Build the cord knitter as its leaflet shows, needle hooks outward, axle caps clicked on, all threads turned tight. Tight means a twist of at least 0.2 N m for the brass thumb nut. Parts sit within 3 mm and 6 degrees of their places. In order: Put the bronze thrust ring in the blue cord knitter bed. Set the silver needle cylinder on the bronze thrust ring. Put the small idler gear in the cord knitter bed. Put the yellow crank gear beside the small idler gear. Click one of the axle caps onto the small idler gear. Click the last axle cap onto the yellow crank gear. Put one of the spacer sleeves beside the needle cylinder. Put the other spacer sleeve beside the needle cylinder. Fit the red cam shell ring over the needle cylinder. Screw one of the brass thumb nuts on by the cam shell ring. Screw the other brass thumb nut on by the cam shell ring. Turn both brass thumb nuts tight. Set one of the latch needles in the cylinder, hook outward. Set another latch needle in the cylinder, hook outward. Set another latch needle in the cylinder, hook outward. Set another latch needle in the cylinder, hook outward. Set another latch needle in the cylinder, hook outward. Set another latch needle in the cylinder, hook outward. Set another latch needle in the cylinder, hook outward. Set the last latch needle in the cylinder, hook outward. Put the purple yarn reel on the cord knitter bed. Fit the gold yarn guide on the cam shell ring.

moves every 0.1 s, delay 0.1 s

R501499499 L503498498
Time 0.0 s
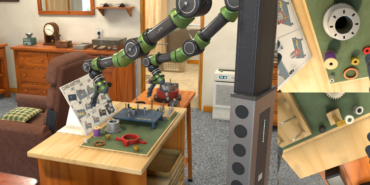C516 R529673822500600500423500564126t500425646i512574647m488574647e579587781 L448662739500600500577500436126t500575645i512426647m488426647e498574701

R499496502503503501500 L506499503501499499500
R496493508507508502500 L512500510504497498500
R489486514514517506500 L523501523508492495500
R482478518521528511500 L534501538512486493500
R477470514523537517500 L541498549514476491500
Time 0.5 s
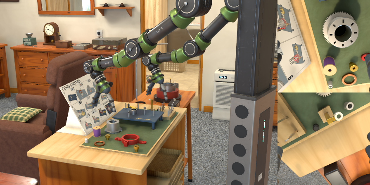C516 R527671825498600508430492571126t500425646i512574647m488574647e580588780 L451663743503600504580500440126t500575645i512426647m488426647e499574701

R473464504521543523500 L541492554514464491500
R474460488514545528500 L531484543511452492500
R475457473507544532500 L517477525506444494500
R480455460501541533500 L503469499501438496500
R484453452496537533500 L495463477499436497500
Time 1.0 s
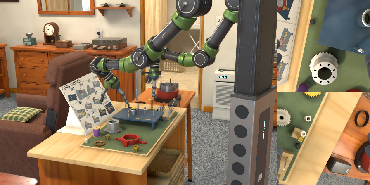C516 R515655823478590538491460591126t500425646i512574647m488574647e595603765 L462658760503598520600498497126t500575645i512426647m488426647e510588695

R491452448492532530500 L493457459500438498500
R496451447489528528500 L496453447504441500500
R503450448488525525500 L503448441508449504500
R508450450487524522500 L511445440513459509500
R514449452487522519500 L519441444516470515500
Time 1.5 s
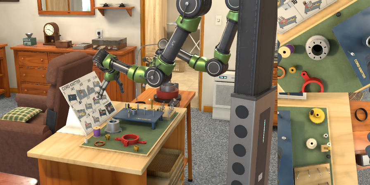C516 R513636804462584539540476589126t500425646i512574647m488574647e611611752 L461640742486597522576497565126t500575645i512426647m488426647e527606674

R519449454487521517500 L525439448518480521500
R520455460488518514500 L526444458516489522500
R518464469490515511500 L523454468512495520500
R513476480493510507500 L516468480508498514500
R507487490
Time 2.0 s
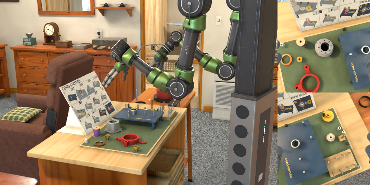C516 R519621789456582537561497579126t500425646i512574647m488574647e620613745 L468621728460585535564499577126t500575645i512426647m488426647e546612661

L503492496502500504500
R501498499
hold
hold
hold
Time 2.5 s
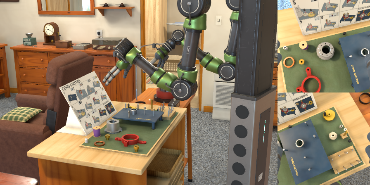C516 R519619788456582537564500577126t500425646i512574647m488574647e622613743 L469619726456582537564500577126t500575645i512426647m488426647e551613658

L502499499
hold
R502499499 L502500499
hold
R502499499
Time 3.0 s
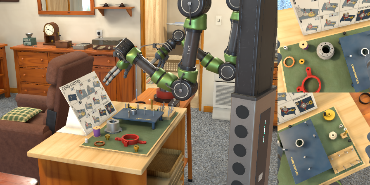C516 R520619788456582537564500577126t500425646i512574647m488574647e622613743 L469619726456582537564500577126t500575645i512426647m488426647e551613658

L502499499
hold
hold
hold
L501499500 B500499502
B501492511
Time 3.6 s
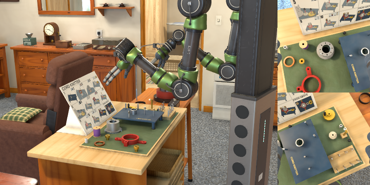C516 R520619788456582537564500577126t500425646i512574647m488574647e622613743 L469619726456582537564500577126t500575645i512426647m488426647e552613658

B502479526
B504465544
B505454558
B506447567
B507445570
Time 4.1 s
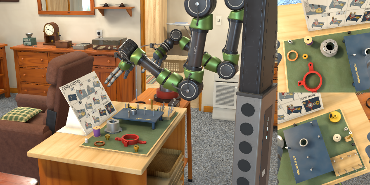C516 R515618787452582532555500584126t500425646i512574647m488574647e622613755 L471619720452582532555499584126t500575645i512426647m488426647e561613662

B507448566
B506456557
B504467543
B502481526
hold
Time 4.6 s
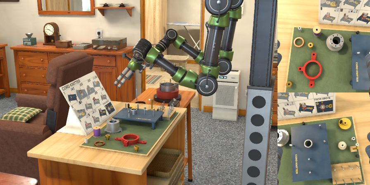C516 R508619788446582520536501593126t500425646i512574647m488574647e619613777 L480618713446582520536500593126t500575645i512426647m488426647e579613674

hold
L502499496500500500500
hold
hold
hold
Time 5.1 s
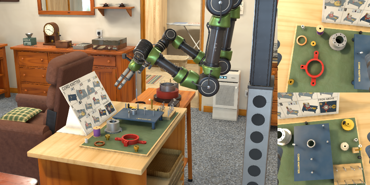C516 R507618785446582520534500594126t500425646i512574647m488574647e619613778 L480618710446582520534500594126t500575645i512426647m488426647e580613674

hold
hold
hold
hold
L494503495499499497500t500492500i500508500m500508500
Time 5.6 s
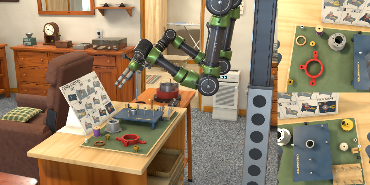C516 R507619786446582520534500594126t500425646i512574647m488574647e619613779 L480618711446582520534500594126t500575645i512426647m488426647e580613674

L486508492497498493500t500488500i500512500m500512500
L478513488496496489500t500489500i500511500m500511500
L473516486495496486500t500489500i500511500m500511500
L471517484495495485500t500489500i500511500m500511500
L470517483494495485500t500489500i500511500m500511500
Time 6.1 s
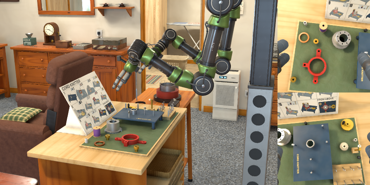C516 R507619786446582520534500594126t500425646i512574647m488574647e619613778 L474623707455588515531500595101t500560646i512442647m488442647e569611675

L470517482495495485500t500489500i500511500m500511500
L471517482495495485500t500489500i500511500m500511500
L471517482495495484500t500500499i500500499m500500499
L470517483495495484500t500492500i500506500m500506500
L470517483495495484500t500497500i500503500m500503500
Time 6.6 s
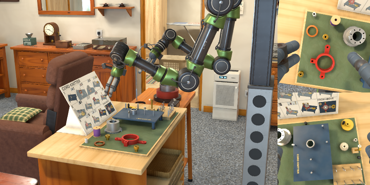C516 R507619786446582520534500594126t500425646i512574647m488574647e619613778 L463629701471596507525501597075t500547646i512455647m488455647e555607675

L470518483496495485500t500495500i500505500m500505500
L470518483496495485500t500492499i500506500m500506500
L471518483496495485500t500481496i500515498m500515498
L478519487497496488500t500501500i500501500m500501500
L485520491498497492500
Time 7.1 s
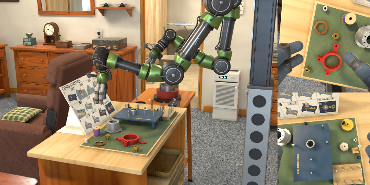C516 R507619786446582520534500594126t500425646i512574647m488574647e619613778 L450638694494600499519502598049t500532644i512466646m488466646e534596675

L493516495i500493501m500493501
L498509498
Lt500501500
hold
hold
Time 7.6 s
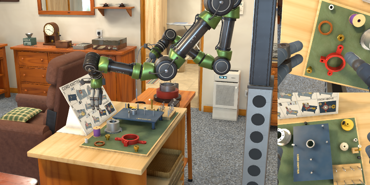C516 R507619786446582520534500594126t500425646i512574647m488574647e619613778 L447642692500600498517502599065t500542645i512460647m488460647e531594674

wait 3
L501499501
hold
hold
L501499501
R501503500e498503500 L501502501e498502501
R501509500e498509500 L501508501e498508501
R501517500e498517500 L501516500e498516500
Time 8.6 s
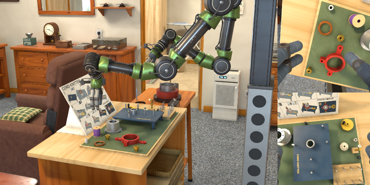C516 R507619786446582520534500594126t500425646i512574647m488574647e619614778 L447643692499600498517502599065t500542645i512460647m488460647e531594674

R501525501e499524500 L501524500e498523500
R501532501e501528500 L501532500e499527500
R501534501e501529500 L501533500e499528500
R502532500e501529500 L502532500e499528500
R502529500e500529500 L502529500e499528500
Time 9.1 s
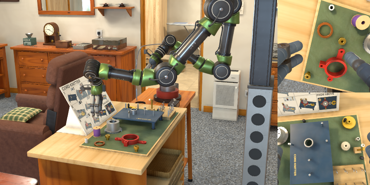C516 R507630786446582520534500594126t500425646i512574647m488574647e619624778 L447654692499600498517502599065t500542645i512460647m488460647e531604674

R502528500e499529500 L502528500e499528500
R502528500e499529500 L501528500e498528500
R501528500e498529500 L501528500e498528501
R501528500e498529500 L501528501e498528501
R501529500e498529500 L501528501e498528501
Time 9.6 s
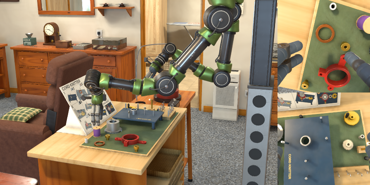C516 R507641786446582520534500594126t500425646i512574647m488574647e620635778 L447665692499600498517502599065t500542645i512460647m488460647e531615674

R501529500e498529500 L501528501e499528501
R501528500e499529500 L502528500e499528500
R501527500e498529500 L502527500e499528500
R501525501e497529501 L502525500e498528500
R501520501e495528501 L501520500e498527500
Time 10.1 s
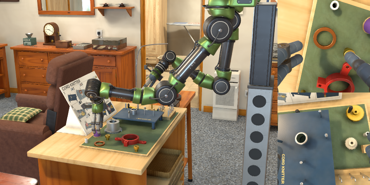C516 R507652786446582520534500594126t500425646i512574647m488574647e620646778 L447676692500600498517502599065t500542645i512460647m488460647e531627674

R501513501e496520501 L501513500e498519500
hold
hold
R502501500
hold
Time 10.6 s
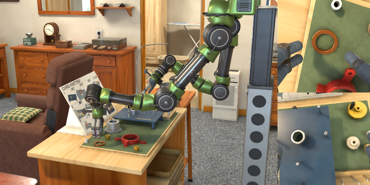C516 R507656786446582520534500594126t500425646i512574647m488574647e619651778 L447680692499600498517502599065t500542645i512460647m488460647e531632674

hold
R501500500
hold
L500504501
L500511501
L500518502
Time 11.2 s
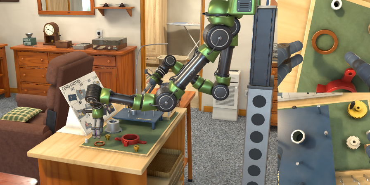C516 R507657786446582520534500594126t500425646i512574647m488574647e619651778 L447681692499600498517502599065t500542645i512460647m488460647e531632674

L501522501
L501523501
L501520500
L501515500
L501510500
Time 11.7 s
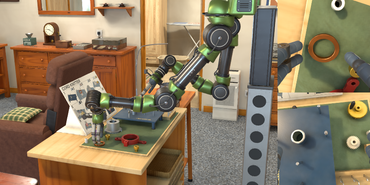C516 R507656786446582520534500594126t500425646i512574647m488574647e619651778 L447689693500600498517502599065t500542645i512460647m488460647e531631675

hold
hold
hold
Lt500498500i500502500m500502500
Lt500495500i500505500m500505500
Lt500495500
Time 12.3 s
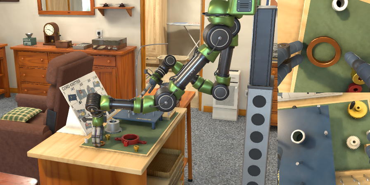C516 R507657786446582520534500594126t500425646i512574647m488574647e619651778 L447691693499600498517502599061t500540645i512461647m488461647e531631675

Lt500495500i500505500m500505500
Lt500495500i500505500m500505500
Lt500495500i500505500m500505500
Lt500495500i500506500m500505500
Lt500495500i500506500m500506500
